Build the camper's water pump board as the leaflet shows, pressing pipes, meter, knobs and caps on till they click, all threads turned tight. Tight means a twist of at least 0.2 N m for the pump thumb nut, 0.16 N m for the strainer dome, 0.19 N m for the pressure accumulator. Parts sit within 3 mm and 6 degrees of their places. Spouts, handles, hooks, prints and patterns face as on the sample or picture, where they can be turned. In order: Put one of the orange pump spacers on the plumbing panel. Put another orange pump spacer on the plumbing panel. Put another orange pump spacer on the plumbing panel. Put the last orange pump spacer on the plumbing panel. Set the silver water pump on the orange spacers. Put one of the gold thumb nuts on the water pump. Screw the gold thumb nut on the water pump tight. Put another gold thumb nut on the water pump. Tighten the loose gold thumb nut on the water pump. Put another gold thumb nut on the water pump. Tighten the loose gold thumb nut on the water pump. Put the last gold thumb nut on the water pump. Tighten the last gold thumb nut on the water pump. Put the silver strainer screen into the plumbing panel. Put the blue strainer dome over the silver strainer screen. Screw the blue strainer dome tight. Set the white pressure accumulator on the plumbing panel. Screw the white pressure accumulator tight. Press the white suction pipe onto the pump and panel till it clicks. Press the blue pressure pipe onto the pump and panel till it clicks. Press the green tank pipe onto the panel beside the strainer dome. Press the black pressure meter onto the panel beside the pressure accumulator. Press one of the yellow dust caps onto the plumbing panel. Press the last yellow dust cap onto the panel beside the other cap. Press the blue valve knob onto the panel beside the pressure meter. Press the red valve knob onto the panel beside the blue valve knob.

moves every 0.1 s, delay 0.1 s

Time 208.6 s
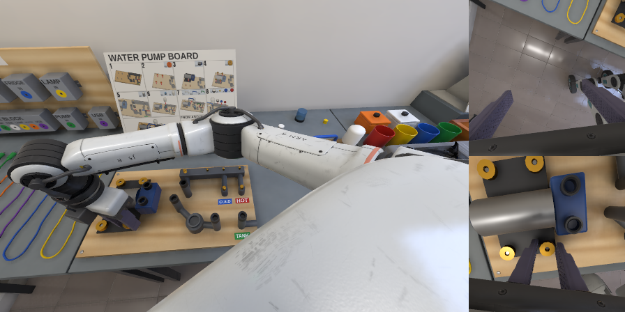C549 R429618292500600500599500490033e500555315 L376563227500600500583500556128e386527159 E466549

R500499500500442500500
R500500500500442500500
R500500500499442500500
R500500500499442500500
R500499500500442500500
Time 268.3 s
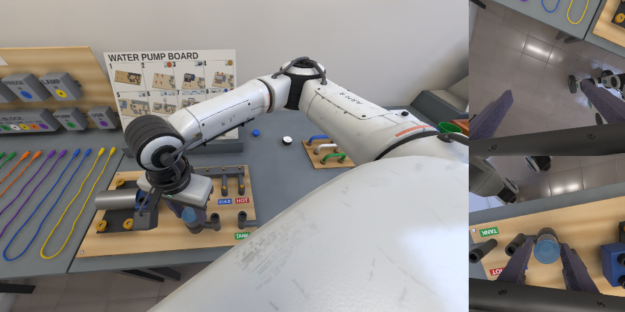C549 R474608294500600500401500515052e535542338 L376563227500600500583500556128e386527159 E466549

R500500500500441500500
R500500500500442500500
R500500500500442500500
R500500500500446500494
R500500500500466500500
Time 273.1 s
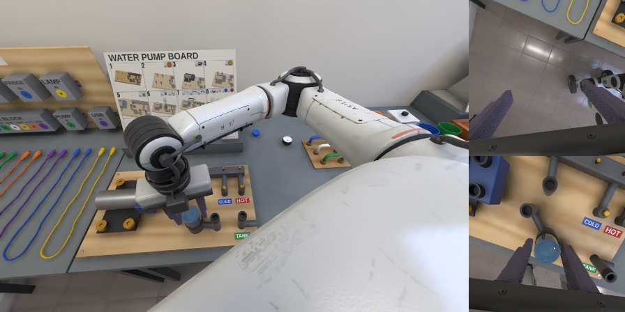C549 R474608294500600500592500539052e535546337 L376563227500600500583500556128e386527159 E466549

R500500500500442501500
R500500500500442501500
R500500500500442500500
R500500500500442500500
R500500500500442500500
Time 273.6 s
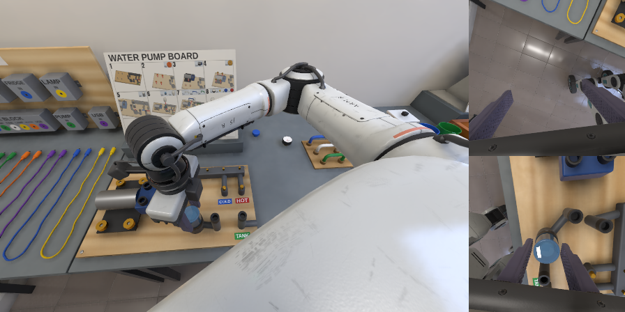C549 R474608294500600500505500600052e535544337 L376563227500600500583500556128e386527159 E466549

R500500500500442500500
R500500499500441500500
R500500500500441500500
R500500500500442500500
R500500500500442500500
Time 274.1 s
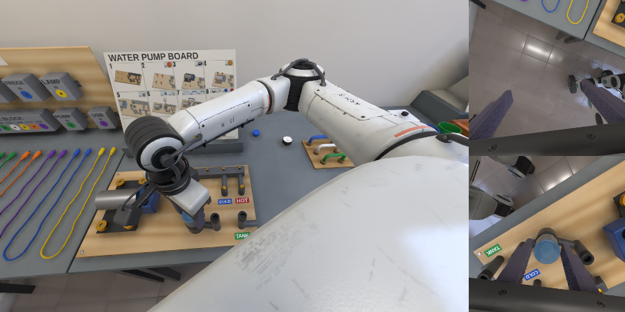C549 R474608294500600500412500548052e535542338 L376563227500600500583500556128e386527159 E466549

R500500500500446500494
R500500500500467500500
R500500500500489500500
R500500500500498500494
hold
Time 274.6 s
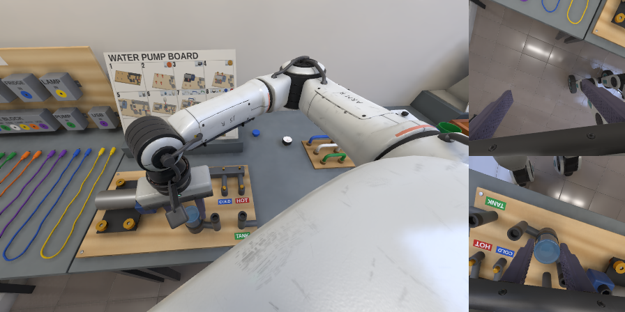C549 R474608294500600500403500476046e535541338 L376563227500600500583500556128e386527159 E466549

R500500500500500500494
hold
hold
R500500500500504500500
R500500500500523500500e500498500
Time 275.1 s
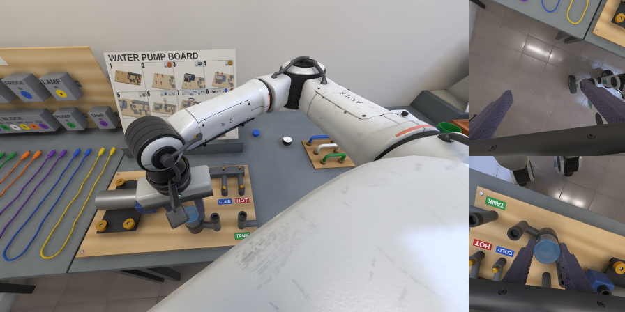C549 R474608294500600500403500476043e535541338 L376563227500600500583500556128e386527159 E466549

R500500500500544500500
R500500500500552500500
R500500500500554500500
R500500500500554500500
R500500500500554500500
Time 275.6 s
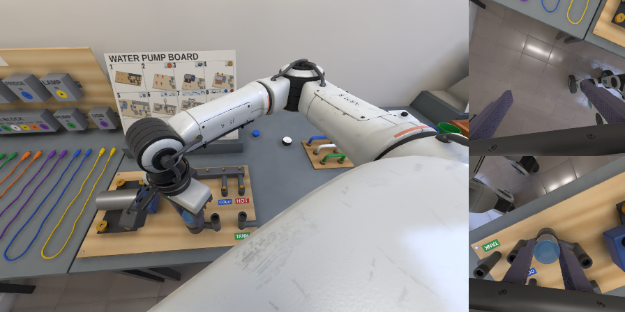C549 R474609294500600500418500558043e535543338 L376563227500600500583500556128e386527159 E466549

R500500500500554500500
R500500500500554500500e501500501
R500500500500554500500
R500500500500554500500
R500500500500553500500
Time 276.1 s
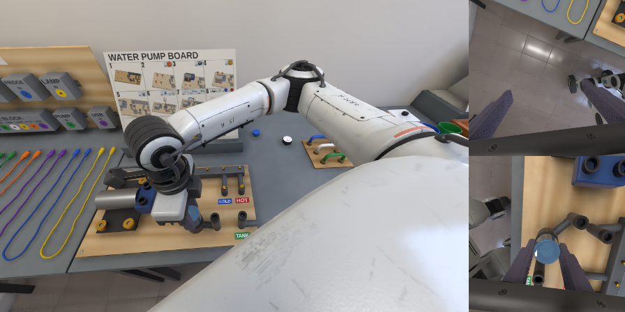C549 R474608294500600500508500600043e535543338 L376562227500600500583500556128e386527159 E466549

R500500500500553500500
R500500500500554500500
R500500500500554500500
R500500500500554500500
R500500500500553500500
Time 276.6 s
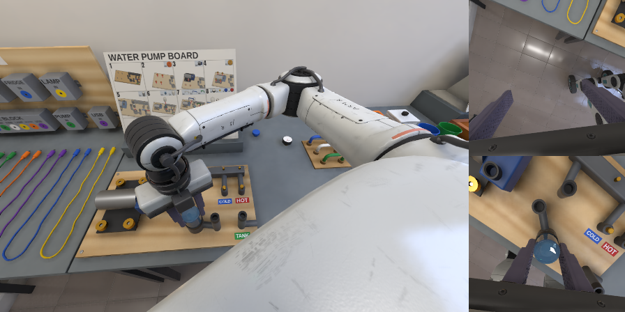C549 R474608294500600500590500544043e535546337 L376562227500600500583500556128e386527159 E466549

R500500500500547500500
R500500500500539500500
R500499500500523500500
hold
hold
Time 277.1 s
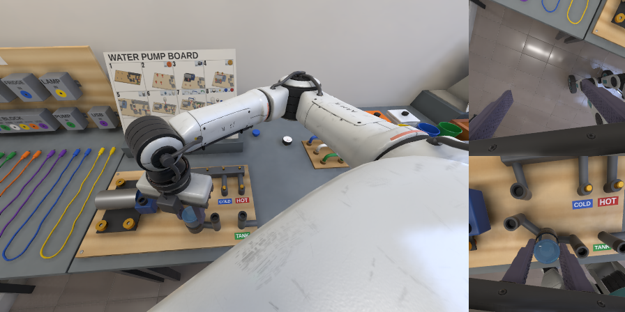C549 R474608294500600500598500481043e535548337 L376562227500600500583500556128e386527159 E466549

R500500500500503500500
hold
R500500500500502500510
R500500500500502500509
hold
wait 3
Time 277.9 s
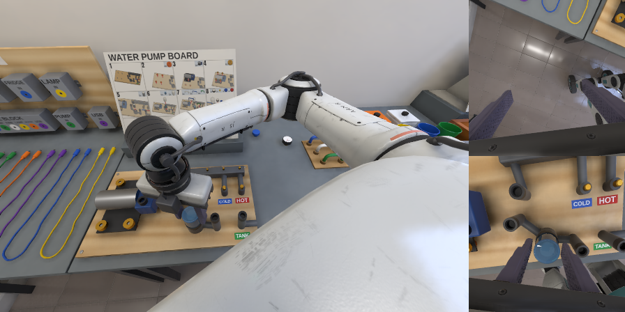C549 R474608294500600500598500480052e535548337 L376562227500600500583500556128e386527159 E466549

R501493500
R501482501
R506476507500497500524
R514477517500493500500
R526482527500489500500
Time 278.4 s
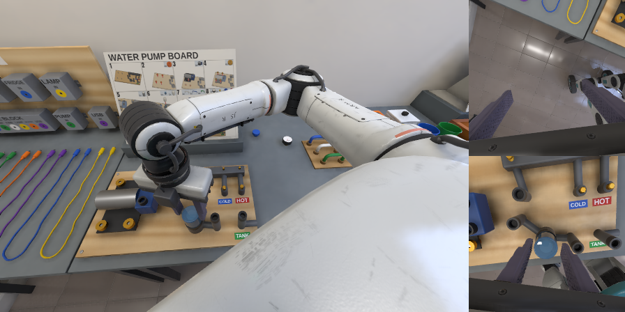C549 R475602295500600500598500481052e536545338 L376563227500600500583500556128e386527159 E466549

R537487536500485500500
R544491540500484499500e562491503
R548493539500484499500
R550493537500485500500
R551494535500486500500
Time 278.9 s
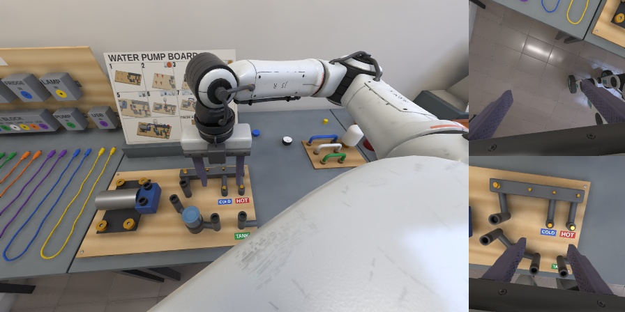C549 R495595314500600500600500508076e565540339 L376563227500600500583500556128e386527159 E466549

R552495534500486499500
R553496533500487499500
R554496532501488499500
R555496531501488499500
R555497530500489499500
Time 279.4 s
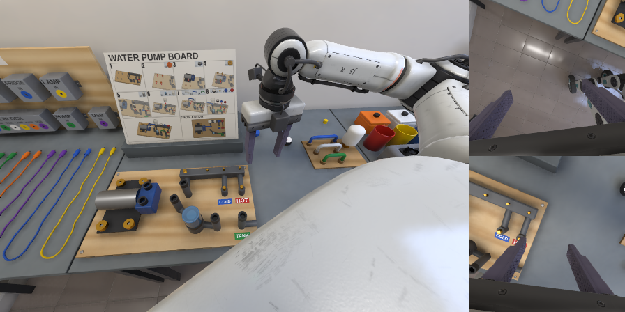C549 R525592333499600500595501532076e599538326 L376563227500600500583500556128e386527159 E466549

R555498529500489499500
R555499529501489499500
R556500528501490499500
R556500527500490500500
R556500526500490500500
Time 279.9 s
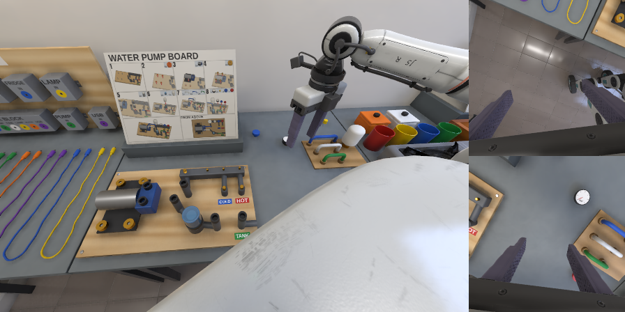C549 R556591349500600500586500551076e617534307 L376563227500600500583500556128e386527159 E466549

R557501526501491499500e512499482
R557502526501491499500
R557503525501491499500
R557504524500491499500
R556504525500491499500
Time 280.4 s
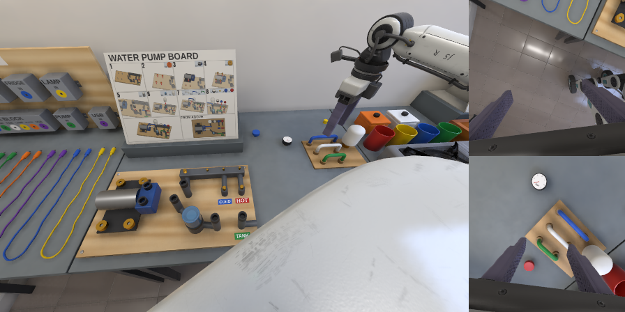C549 R588592363500600500576501565076e623532298 L376563227500600500583500556128e386527159 E466549

R556505525501492499500
R549505521501493499500
R536503515501494499500
R521502510
R507501505
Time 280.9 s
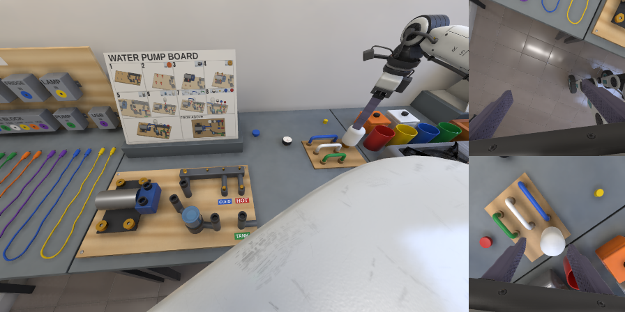C549 R616594375499600499566501575076e622532300 L376563227500600500583500556128e386527159 E466549

hold
hold
hold
R500510500
R501520500
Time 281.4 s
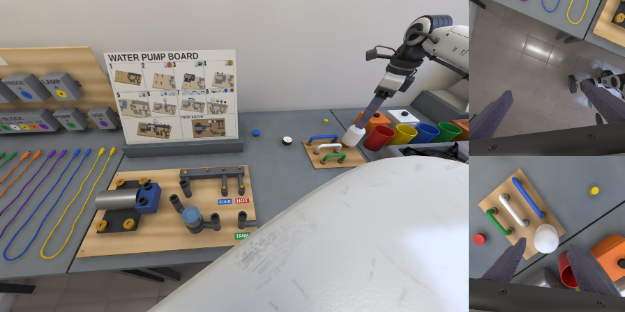C549 R618594376500600500566500576076e621532301 L376563227500600500583500556128e386527159 E466549

R501524499
R500525499
R500524499
R500521499
R500512500
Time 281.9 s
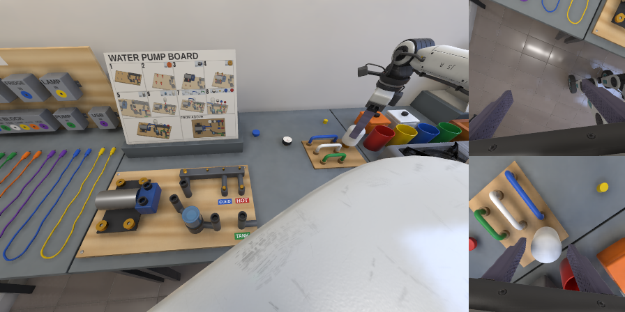C549 R618607375500600500566500575076e621532301 L376563227500600500583500556128e386527159 E466549

hold
R500500500
R500500500500500500494
hold
hold
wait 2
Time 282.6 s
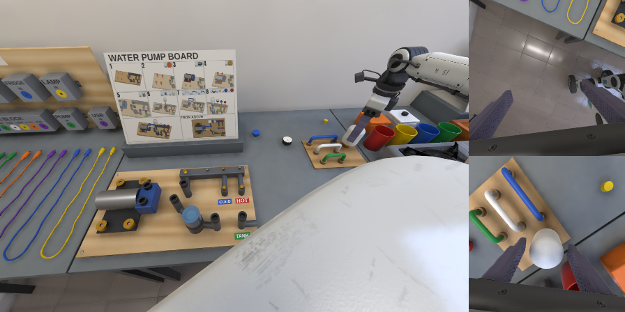C549 R618610375500600500566500576076e621532301 L376563227500600500583500556128e386527159 E466549

R500500500500500500494
hold
R500500500500500500494
hold
R500500500500500500494
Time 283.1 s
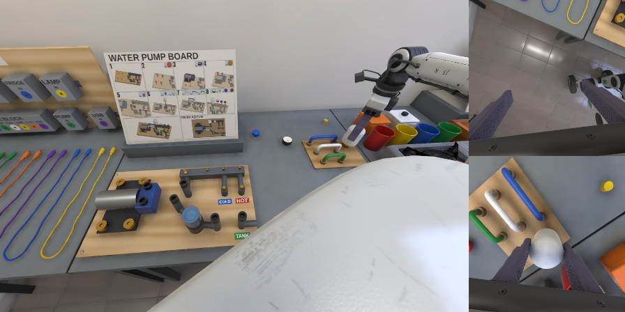C549 R618610375500600500566500576058e621532301 L376563227500600500583500556128e386527159 E466549

hold
R500500500500500500494
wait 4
R499487500500499500500
R496474499500497500500e503502496
R484466495500490500500
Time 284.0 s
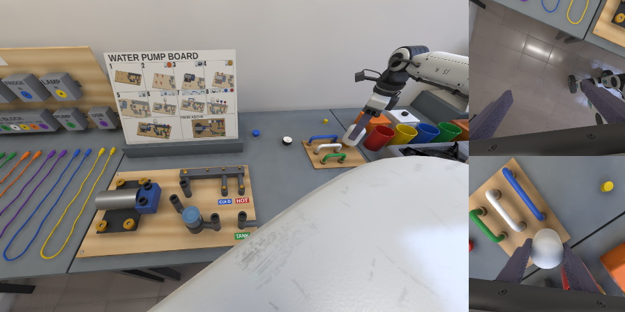C549 R618608375500600500565500576053e621532301 L376563227500600500583500556128e386527159 E466549

R469464492500481501500
R456471489499473500500
R447481486499467500500
R442489486499465500500
R441493485499464501500
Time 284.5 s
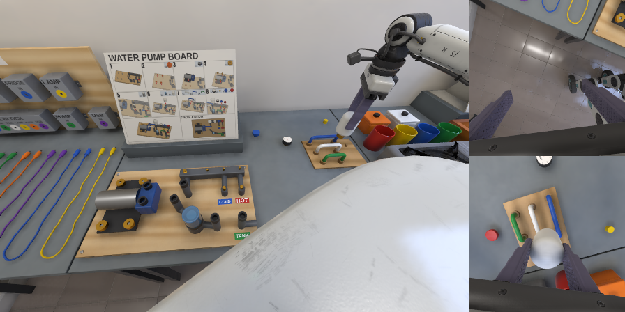C549 R599592370501600500530499596053e622532299 L376563227500600500583500556128e386527159 E466549

R440495485499463501500
R441496485499464501500
R441497485500464501500
R441497485500464501500
R441497485499464500500
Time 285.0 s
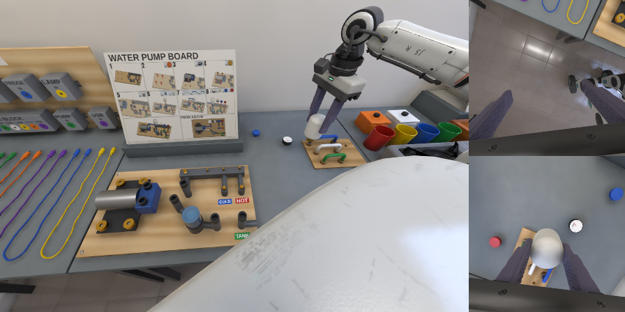C549 R566589362500600500461500592053e617534308 L376563227500600500583500556128e386527159 E466549

R441498485499464500500e473505531
R441499485500464501500e470503530
R441500485500464501500e465502530
R441500485500464501500e460504529
R441500486500464501500
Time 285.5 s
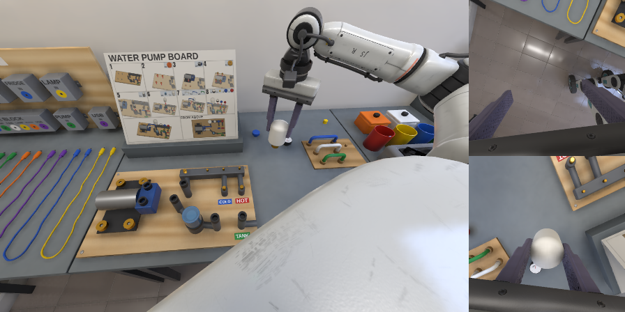C549 R533589354501600500410500544053e600537325 L376563227500600500583500556128e386527159 E466549

R442501485500464500500
R442502485500464500500
R441503485500464501500
R441504485500464501500
R442504485500464501500
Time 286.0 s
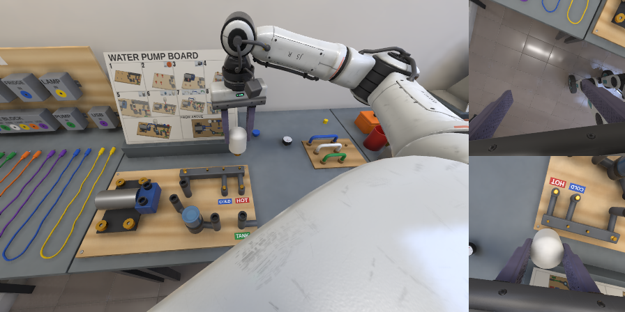C549 R500589345501600500403501475053e573539338 L376562227500600500583500556128e386527159 E466549

R442504485500464501500
R442505485500465501500
R444506486500466501500
R455506489500472501500
R469505492501481501500
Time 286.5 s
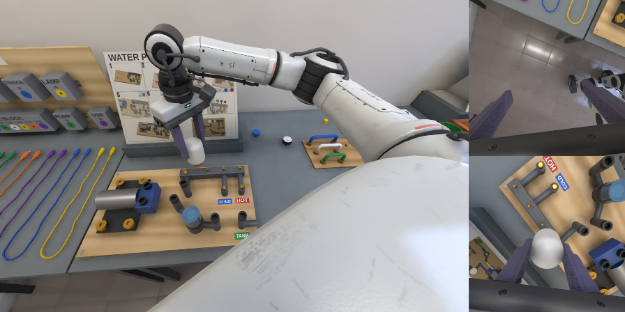C549 R468592337501600499441500419053e541540339 L376563227500600500583500556128e386527159 E466549

R485503497501491501500
R496500500
hold
R501499500500500500500
R500500500500498500500
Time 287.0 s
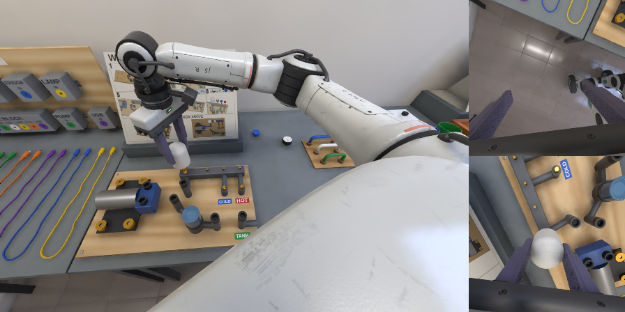C549 R459594335500600500456500410053e533540337 L376562227500600500583500556128e386527159 E466549

R500500500500490500500
R501501501499482500500
R501504501500480500500
R501508501500483499500
R500511500500491499500
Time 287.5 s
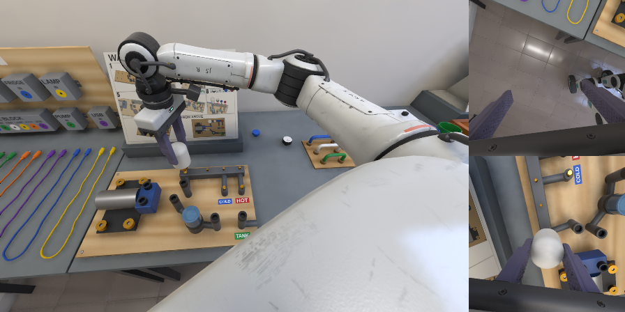C549 R460595335500600500478500403053e534540338 L376563227500600500583500556128e386527159 E466549

R499511499500497500500
R500507499
hold
hold
R501502500500524500500
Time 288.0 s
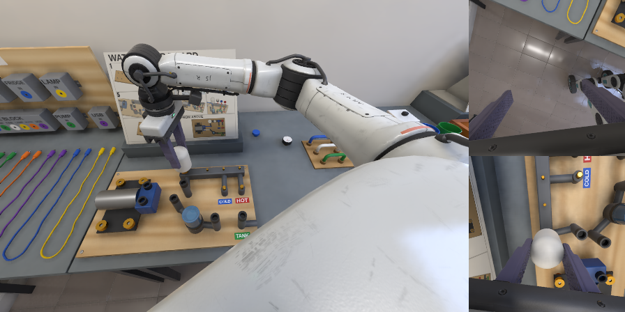C549 R460599335501600500486500401053e534542337 L376563227500600500583500556128e386527159 E466549

R501502500500548500500
R501502500500556500500
R501502500500557500500
R501502500501557500500
R501502500501557500500
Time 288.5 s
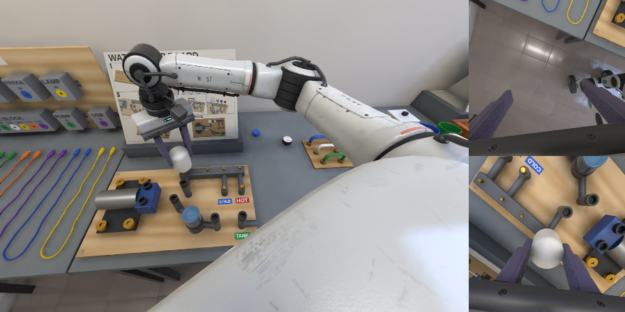C549 R460599335500600500414500448053e534543337 L376563227500600500583500556128e386527159 E466549

R501502500500557500500
R501502500500557500500
R501502500500557500500
R501502500500557500500
R501502500500557500500
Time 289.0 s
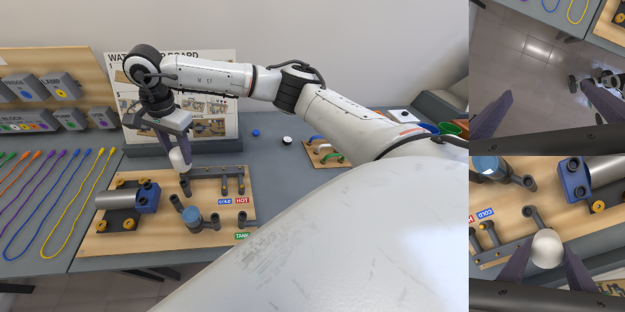C549 R460599335500600500414500551053e534544337 L376563227500600500583500556128e386527159 E466549

R501502500500557500500
R501502500500557500500
R501502500500557500500
R501502500500557500500e502497501
R501502500500557500500
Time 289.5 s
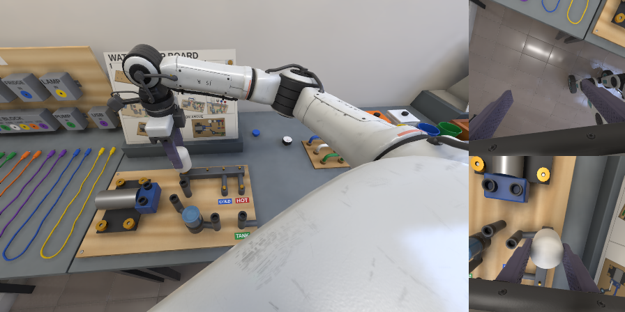C549 R459599335500600500504500600053e533546337 L376563227500600500583500556128e386527159 E466549

R501502500500557500500
R501502500500557500500
R501502500500557500500
R501502500500557500500
R501502500500557500500
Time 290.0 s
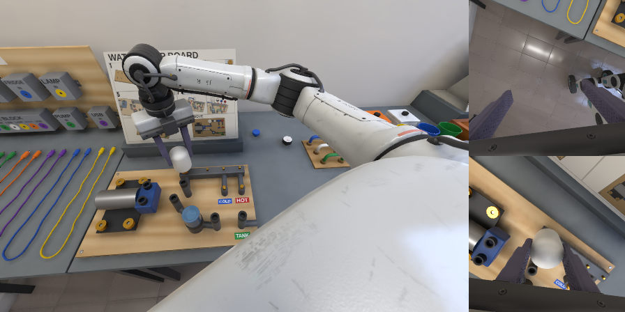C549 R460599335500600500590500544053e533546337 L376562227500600500583500556128e386527159 E466549

R501502500500557500500e502495501
R501502500500557500500
R501502500500556500500e503497501
R501502500500556500500
R501502500500555500500
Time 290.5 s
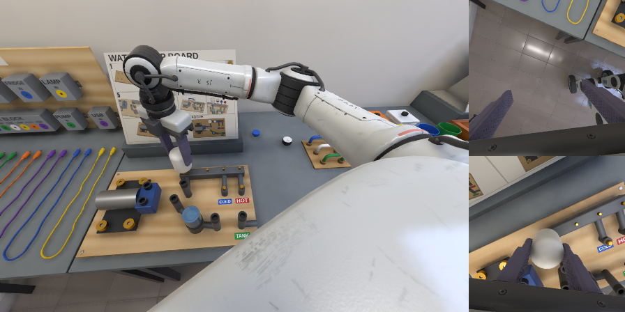C549 R460599335500600500582500442053e533545337 L376563227500600500583500556128e386527159 E466549

R501502500500545500500
R501502500500532500510
R501502500500517500500
R501502500500506500500
hold
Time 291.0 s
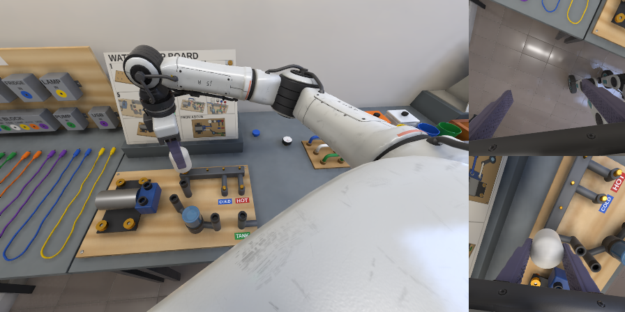C549 R460599335500600500534500406053e533546337 L376563227500600500583500556128e386527159 E466549

hold
hold
hold
hold
R500500500500475500500
R500500500500450500500
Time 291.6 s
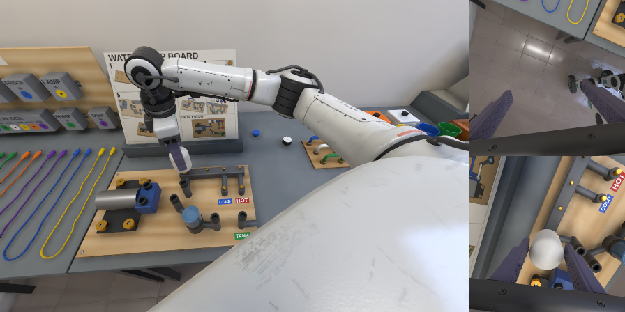C549 R460600335500600500538500408063e534547337 L376563227500600500583500556128e386527159 E466549

R499500500500443500500
R500500500500442500500
R500500500500441500500
R500500500500441500500
R500499500500442500500
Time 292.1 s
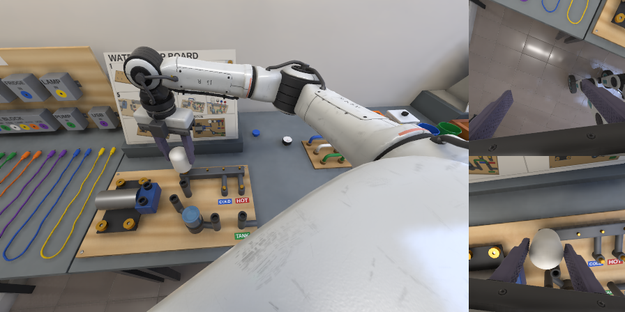C549 R460600335500600500600500493063e534544337 L376563227500600500583500556128e386527159 E466549

R500499501500442501500
R500500500500442501500
R500500500500442500500
R500500500500441500500
R500500500500441500500
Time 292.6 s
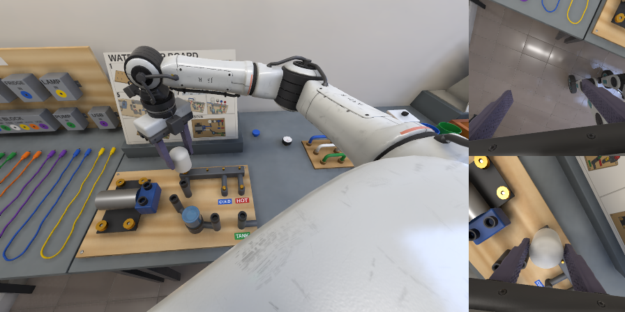C549 R460600335500600500550500587063e534542337 L376563227500600500583500556128e386527159 E466549

R500500500500442500500
R500500500500442500500
R500500500500442500500
R500500500500441500500
R500500500500441500500
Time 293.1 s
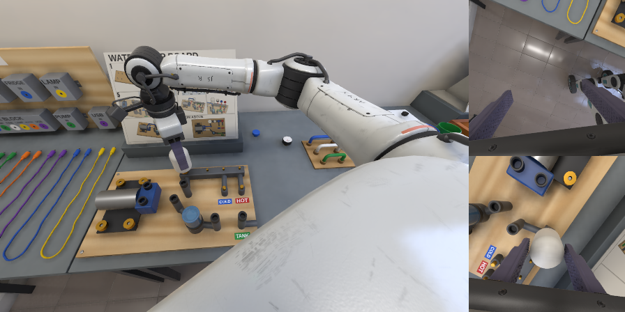C549 R460600335500600500444500583063e534541338 L376563227500600500583500556128e386527159 E466549

R500500500500442500500
R500500500500442500500
R500500500500442500500
R500499500500442500500
R500499500500445500494
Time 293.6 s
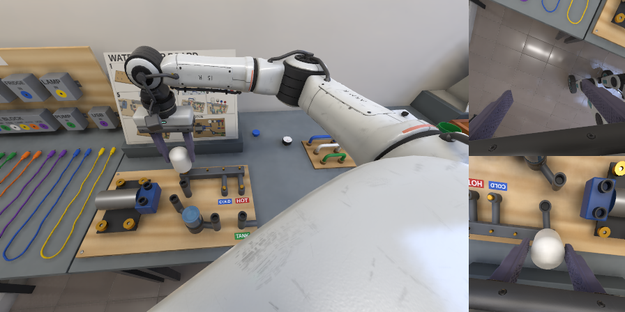C549 R460600335500600500401500485063e535540338 L376563227500600500583500556128e386527159 E466549

R500500500500466500500
R500501500500489500500
hold
R500500500500500500494
hold
